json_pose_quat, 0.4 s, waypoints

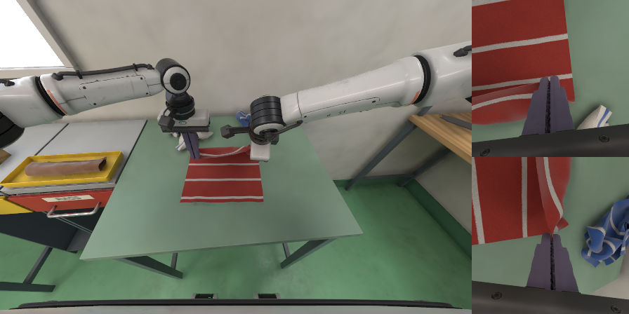R 538 -73 920, 51 -5 -86, 86 -8 51, 2. L 517 139 914, 0 0 -100, -1 100 0, 2. Base. Head 0 48. Camera 149 0 1314, 67 0 -74, 0 -100 0
{"right": {"position": [0.538, -0.073, 0.920], "rotation": [0.197, 0.715, 0.648, 0.176], "gripper": 0.002}, "left": {"position": [0.517, 0.139, 0.914], "rotation": [0.001, -0.006, 1.000, -0.001], "gripper": 0.002}, "base": [0.000, 0.000, 0.000], "head": [-0.001, 0.839]}

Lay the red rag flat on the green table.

{"right": {"position": [0.500, -0.073, 0.885], "rotation": [0.289, 0.730, 0.578, 0.224], "gripper": 0.000}, "left": {"position": [0.487, 0.140, 0.883], "rotation": [-0.002, -0.007, 1.000, -0.001], "gripper": 0.000}}
